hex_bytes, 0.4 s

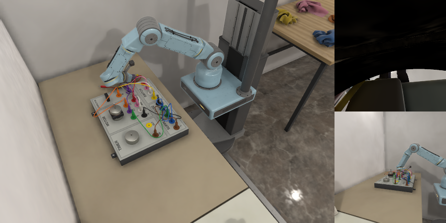R -201 902 1083, 53 53 66, -78 0 63, 11. Base. Camera 918, -1 74 67, 100 2 0

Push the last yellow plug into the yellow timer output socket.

5BE7DC61B8B190B878FFF800800800
